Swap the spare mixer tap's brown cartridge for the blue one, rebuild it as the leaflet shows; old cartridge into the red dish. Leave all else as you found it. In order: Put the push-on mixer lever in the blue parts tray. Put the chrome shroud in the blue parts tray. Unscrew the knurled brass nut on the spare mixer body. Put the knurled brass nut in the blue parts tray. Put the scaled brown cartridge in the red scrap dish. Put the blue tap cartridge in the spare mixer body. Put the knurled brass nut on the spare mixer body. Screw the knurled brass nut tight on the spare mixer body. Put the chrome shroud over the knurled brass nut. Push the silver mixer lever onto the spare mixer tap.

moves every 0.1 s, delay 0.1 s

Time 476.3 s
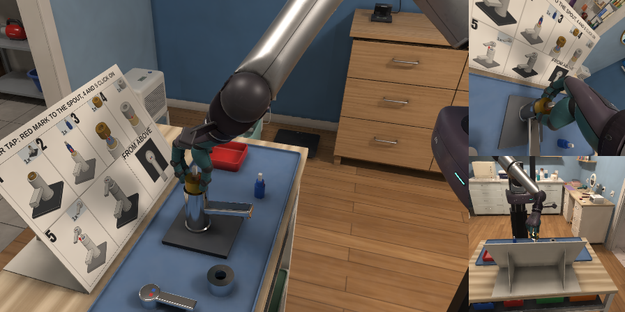C534 R480618404501600500414501551032t518521624i525568625m506569625r490543556l478542551e557510438

R503500504500438500500e529497533
R503500504500445500500t497530490
R502500505500455501500
R501499505499471502500
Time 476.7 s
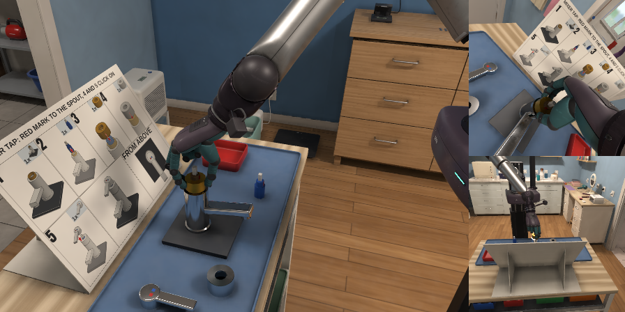C534 R481618404501600501400501492033t517522624i525569625m507571625r490543556l478542551e565509446

hold
hold
hold
hold
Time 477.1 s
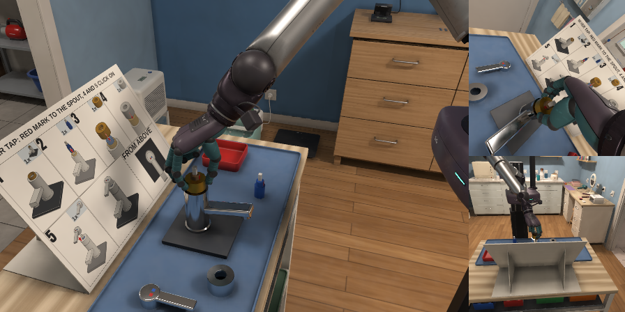C534 R481618404500600500402500478033t517522624i525569625m507571625r490543556l478542551e566510448

hold
Rt498522494i497488497m500488496
Rt499507499i499496499m500496499
Rt500499500i500501500m500501500
Rt500497500i500503500m500503500
Rt499495500i500504500m500505500
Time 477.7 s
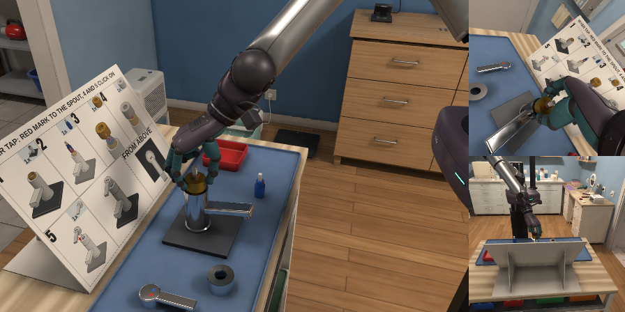C534 R481618405500600500402500478037t518520624i525572626m507573625r490543556l478542551e566510448

Rt498495500i499507500m500507500r500498504l500499504
Rt498497500i498506499m500503500r500499503l500499503
R501499500500500500500i499503500r500498507l501498506
Rt499501500r500499504l500500503
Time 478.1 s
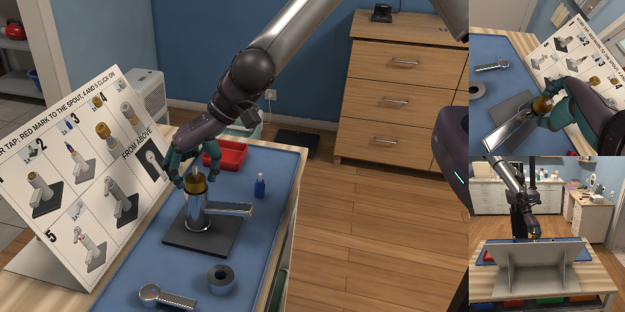C534 R481618406500600500402500479047t516516624i524578625m507577625r490542560l478540554e566510449

Ri500499500r500500504l500500503
R501500500500502500500i500499500r500500502l500500502
R501500500500511499500r500500502e496499496
R501500499500522500500r500500502e493498492
